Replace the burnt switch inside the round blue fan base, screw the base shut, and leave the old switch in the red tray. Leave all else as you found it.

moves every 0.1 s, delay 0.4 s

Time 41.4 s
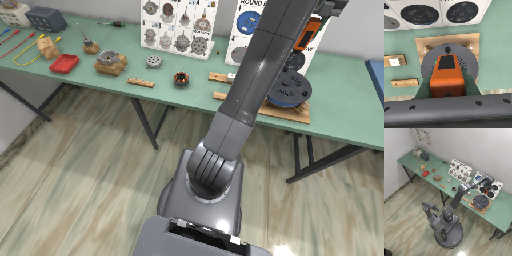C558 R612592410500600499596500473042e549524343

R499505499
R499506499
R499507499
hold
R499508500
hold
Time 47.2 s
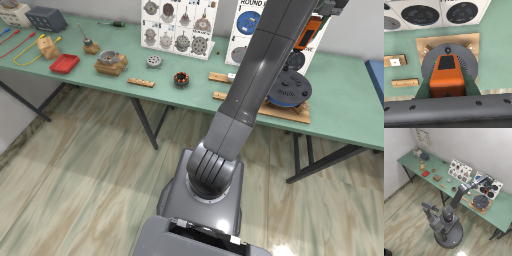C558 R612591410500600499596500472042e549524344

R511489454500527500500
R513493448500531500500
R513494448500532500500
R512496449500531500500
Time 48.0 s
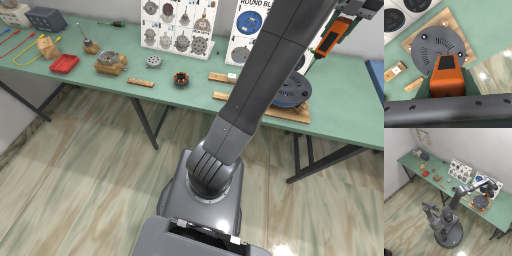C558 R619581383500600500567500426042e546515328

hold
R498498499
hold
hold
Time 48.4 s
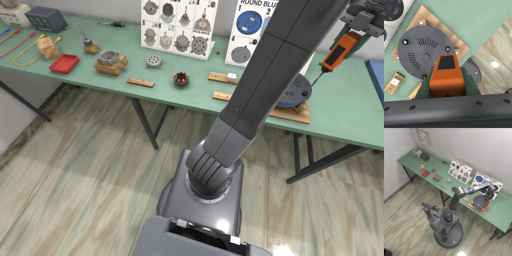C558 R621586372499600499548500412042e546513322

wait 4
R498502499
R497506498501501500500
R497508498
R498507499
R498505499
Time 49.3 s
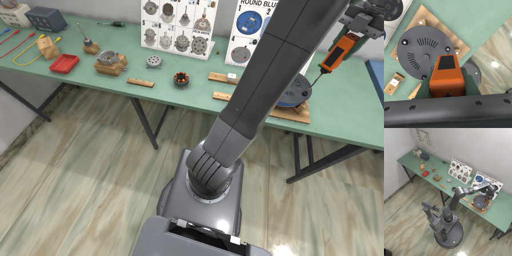C558 R621586372499600499548499412042e546513322

R498504499
R499504499
R499503499
R499501499
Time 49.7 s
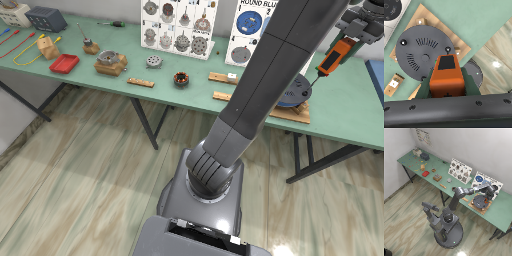C558 R621590372499600500548500412042e546513322

hold
hold
R498500500
R498503500
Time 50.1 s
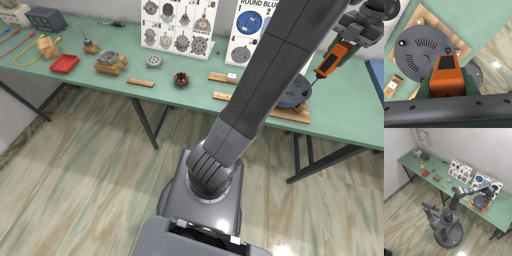C558 R621592372499600500548500412042e546513322

R498506499
R499508499
hold
hold
R499509500
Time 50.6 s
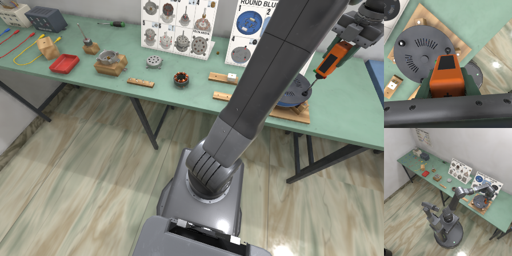C558 R621592372500600500548500412042e546513322

hold
hold
hold
hold
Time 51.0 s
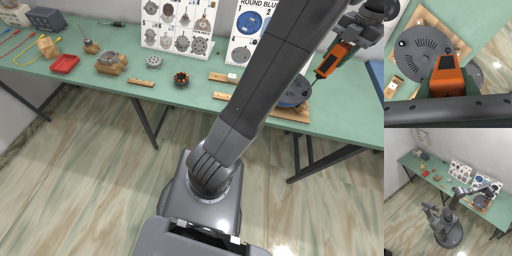C558 R621592372500600500547500412042e546513322

R499510500
R499508500
hold
R499509500
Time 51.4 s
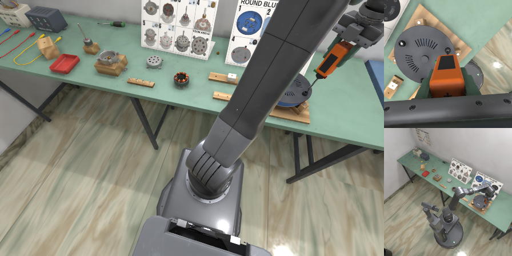C558 R621592372500600500547500412042e546513322

hold
hold
hold
hold
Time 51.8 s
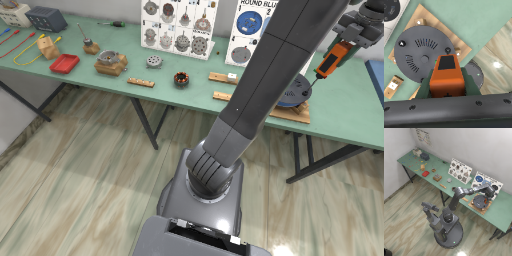C558 R621592372500600500547500412042e546513322

R499509500
hold
hold
hold
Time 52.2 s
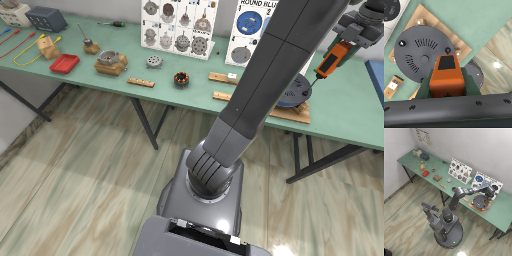C558 R621592372500600500547500412042e546513322

hold
R499508500
hold
R499509500
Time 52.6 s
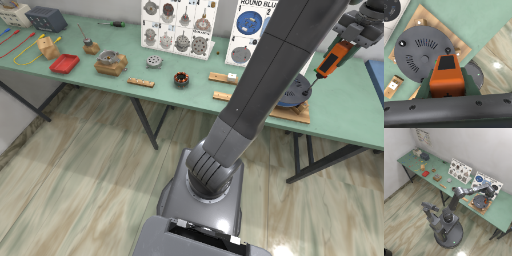C558 R621592372500600501547500412042e546513322

hold
hold
hold
hold
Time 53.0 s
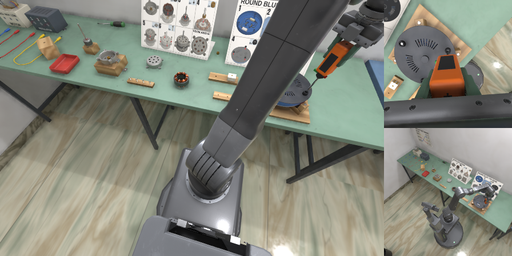C558 R621592372500600500547500412042e546513322

R499509500
hold
R499509500
hold
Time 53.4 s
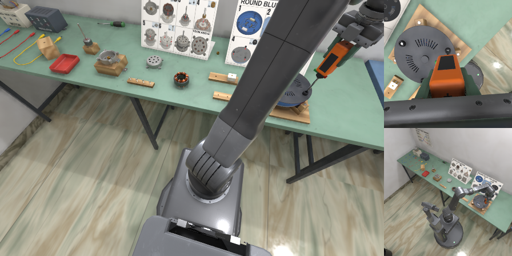C558 R621592372500600500547500412042e546513322

R499509500
hold
R499508500
hold
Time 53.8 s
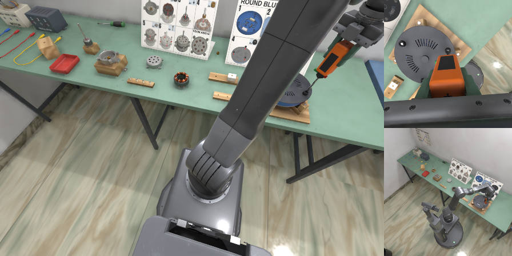C558 R621591372500600500547500412042e546513322

hold
hold
hold
hold
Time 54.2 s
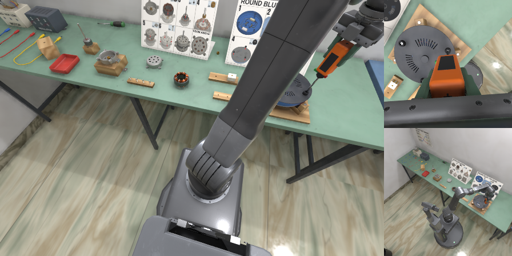C558 R621591372500600500547500412042e546513322

hold
hold
hold
hold
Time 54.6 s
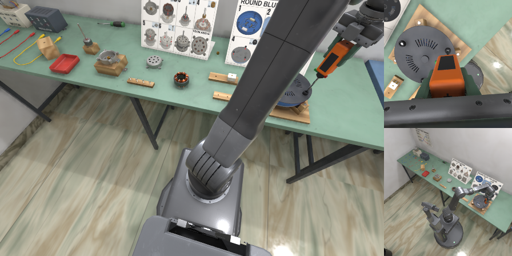C558 R621591372500600500547500412042e546513322

R499509500
hold
hold
hold
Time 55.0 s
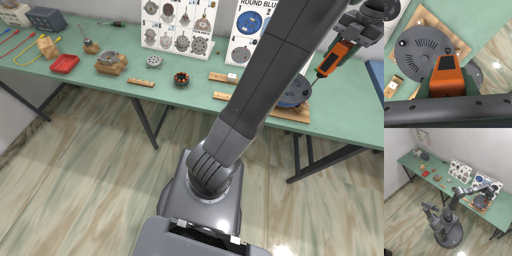C558 R621591372500600500547500412042e546513322

hold
hold
hold
hold
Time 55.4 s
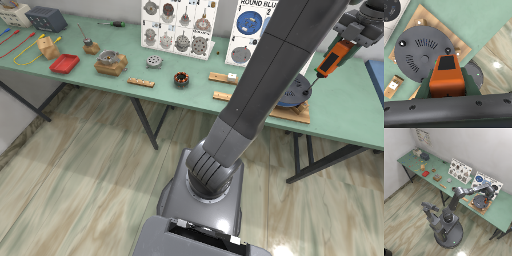C558 R621591372500600500547500412042e546513322

hold
hold
hold
hold
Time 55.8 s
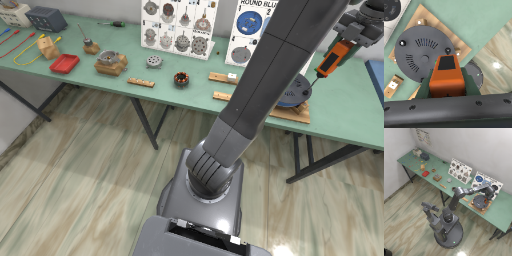C558 R621591372500600500547500412042e546513322

hold
hold
hold
R499499500
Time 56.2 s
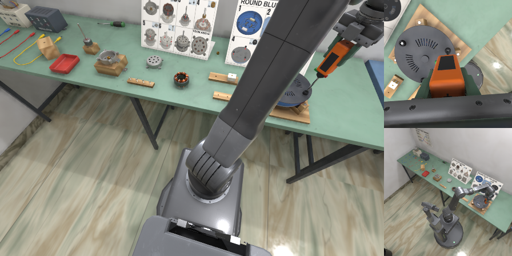C558 R621591372500600500547500412042e546513322

R498488499
R494478494500503500500
R488475487500507500500
R478483473500515500500
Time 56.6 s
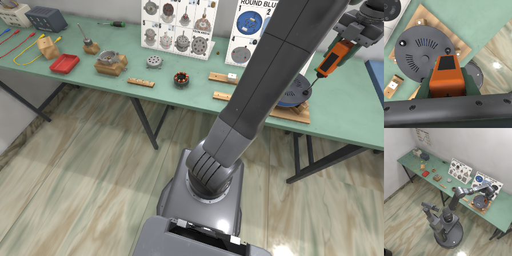C558 R621591372500600500547500412042e546513322

R470493462500522500500
R465497456500525500500
R464498456500525500500
R465499457500525500500
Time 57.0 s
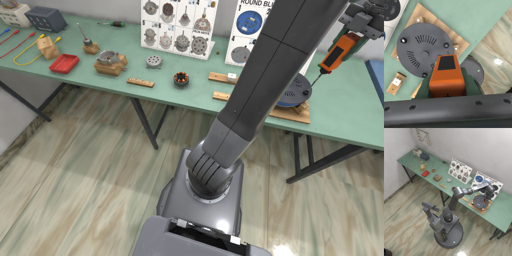C558 R617584368499600500541500409042e543511319

R465501458500525500500
R469513463500522500500
R475527470499519501500
R485541483499512501500
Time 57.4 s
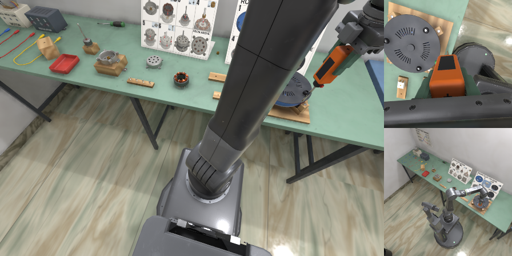C558 R603583350500600501505501400042e528505304

R494550495
R499554501
R500554503
R500553503
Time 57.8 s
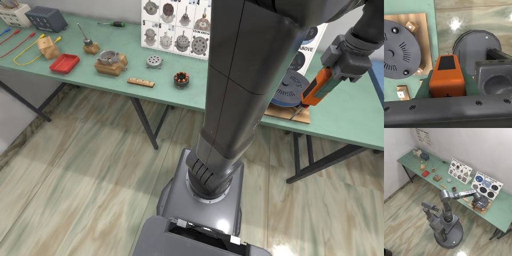C558 R591592336499600500473500404042e516504292

R500553503
R501552503
R501548503
R501536506
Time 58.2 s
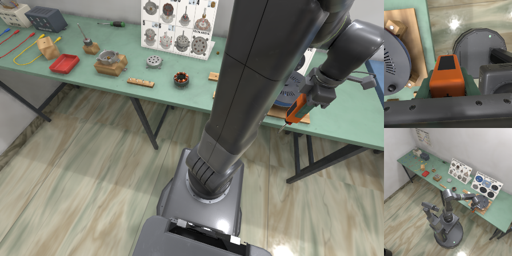C558 R590616336499600500472500404042e522504298

R502522509
R502510509
R502502509
R501498508
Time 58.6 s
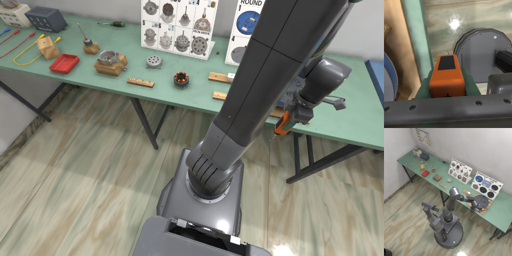C558 R590638338499600500472500404042e536508310

R501498508
hold
hold
hold
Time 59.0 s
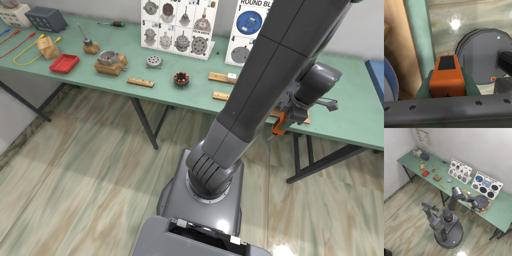C558 R592642341499600500472499404042e541510316

R497498491
R495496483
R495483483
R496467488
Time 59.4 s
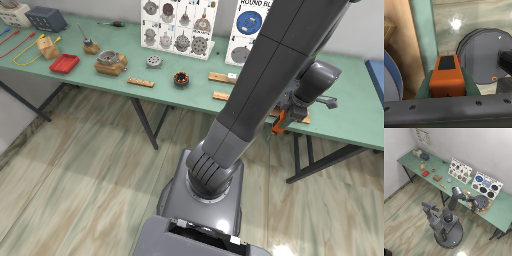C558 R592642343499600500472500404042e541510317

R497454493
R498448497
R499446499
R500446499
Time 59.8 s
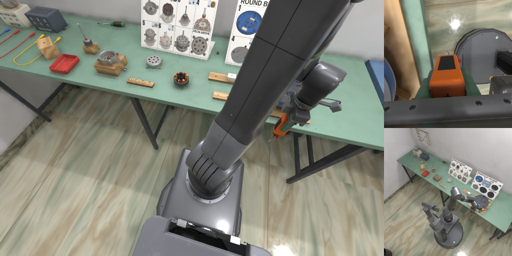C558 R590637338499600500472500404042e538509313

R500445499
R499445500
R498445501
R497447505501497499500
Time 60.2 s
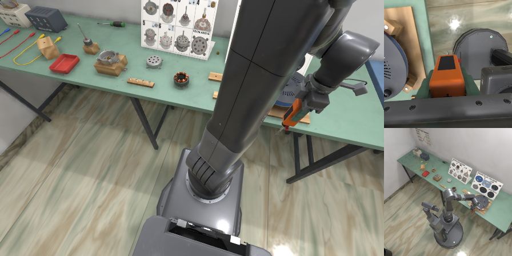C558 R590615336499600500472500404042e525505300

R493453517503491498500
R487461529505484497500
R481473540507477496500
R478484547508474494500
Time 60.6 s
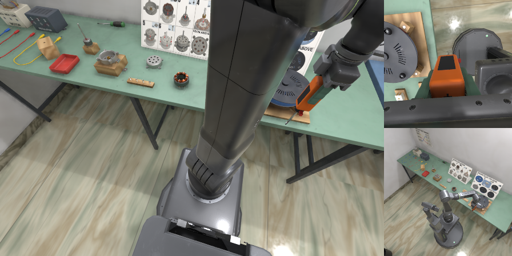C558 R590592336499600500473500404042e515504292

R478489550508473493500
R477490550508472492500
R476490550507472492500
R474490549507472491500
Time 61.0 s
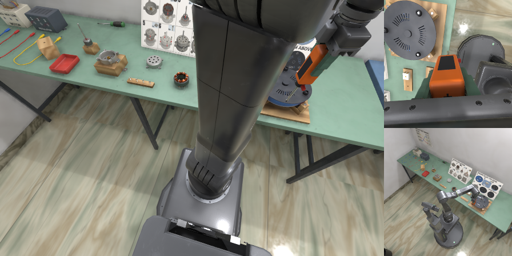C558 R584578350504600509500509400042e511504287

R471491547507471490500
R467491543506470490500
R462492539505469490500
R458493535505469490500
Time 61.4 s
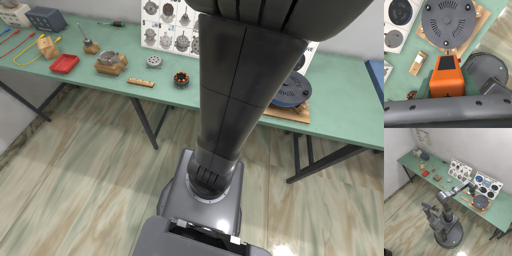C558 R574573372510597521541516410042e512504286

R454494530505470491500
R451495525505470491500
R448496519505470491500
R446497514505471492500
